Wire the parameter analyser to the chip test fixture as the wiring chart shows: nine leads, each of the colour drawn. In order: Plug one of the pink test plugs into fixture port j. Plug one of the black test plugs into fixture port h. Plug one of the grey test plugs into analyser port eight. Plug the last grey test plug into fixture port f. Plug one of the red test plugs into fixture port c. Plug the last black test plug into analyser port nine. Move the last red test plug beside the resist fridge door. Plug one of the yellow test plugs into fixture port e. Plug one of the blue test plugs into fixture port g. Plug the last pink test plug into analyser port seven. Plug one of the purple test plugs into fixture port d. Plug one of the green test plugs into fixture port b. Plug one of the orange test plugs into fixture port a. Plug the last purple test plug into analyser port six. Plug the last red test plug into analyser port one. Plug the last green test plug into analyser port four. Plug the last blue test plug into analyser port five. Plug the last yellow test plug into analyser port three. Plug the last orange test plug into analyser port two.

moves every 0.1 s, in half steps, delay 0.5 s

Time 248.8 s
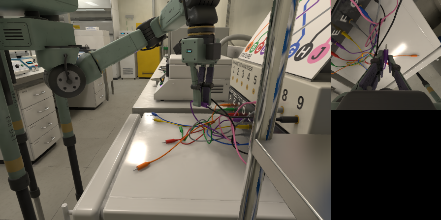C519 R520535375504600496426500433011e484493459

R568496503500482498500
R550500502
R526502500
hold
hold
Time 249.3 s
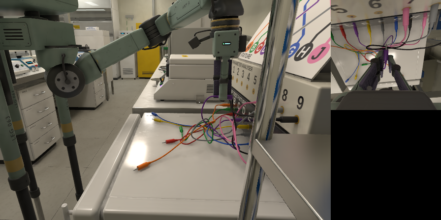C519 R537530377505600499489500401011e488491452

hold
hold
R506500498
R512500499
R516500499
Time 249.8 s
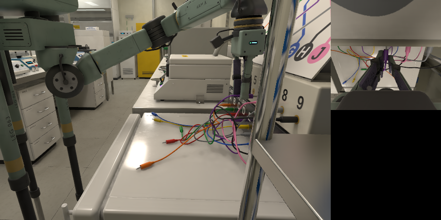C519 R548530377506600500497500400011e491492446

R516500499
R514500499
R516500497
R518500497
R518500497
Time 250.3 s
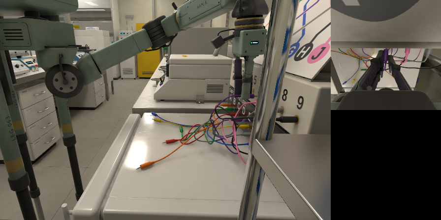C519 R549530377506600500497500400011e491493445

R518500499
R518500499
R514500499
R510500499e496492500
R504500498
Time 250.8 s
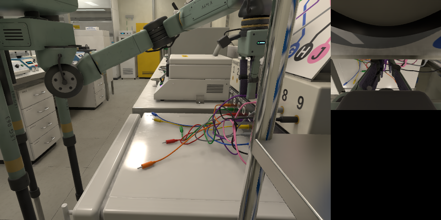C519 R552530377505600500497500400011e492493443

R498500500
R496500500
hold
hold
R498500500500500500510
